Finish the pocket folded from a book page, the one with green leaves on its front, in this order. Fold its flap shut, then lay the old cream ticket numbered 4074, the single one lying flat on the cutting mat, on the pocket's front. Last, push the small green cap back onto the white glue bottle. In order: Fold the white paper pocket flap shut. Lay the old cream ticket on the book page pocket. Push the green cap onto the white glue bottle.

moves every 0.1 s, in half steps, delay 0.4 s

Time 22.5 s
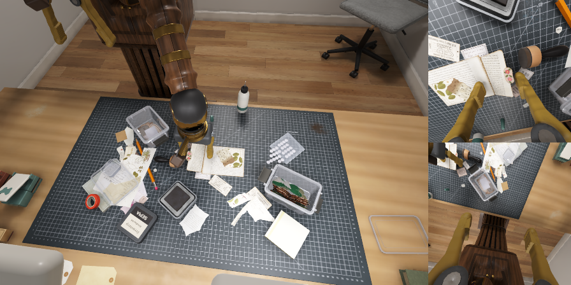C558 R427568363500600500401500512100e362515404 L483633329498600508401497513058e471528385

L548470497502500505500
L555480493504500511500
L558492491505500513500
L558508491505500512500
L556520490505500509500
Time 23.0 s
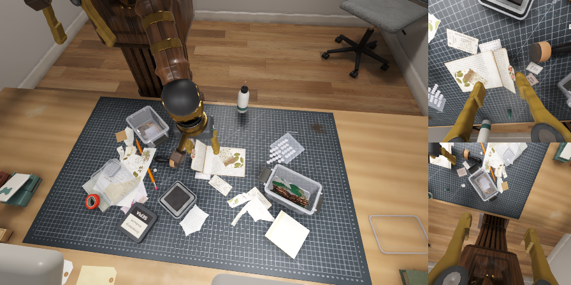C558 R427568364500600500401500512100e362515404 L489627328512599506401511512058e467525387

L548530493504500506500
L538534494504500506500
L526534497502500505500
L515532501500500504500
L506526505
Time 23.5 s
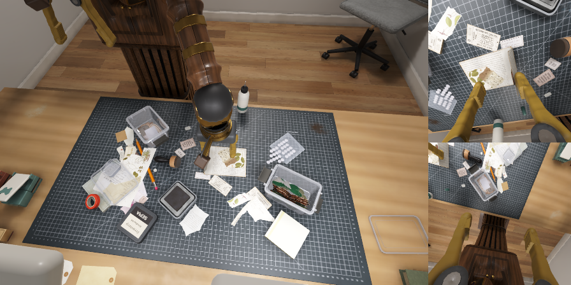C558 R427568363500600500401500512100e362515404 L500627325504599509401503512058e479527384

L502518505499500502500
hold
L500504504
hold
hold
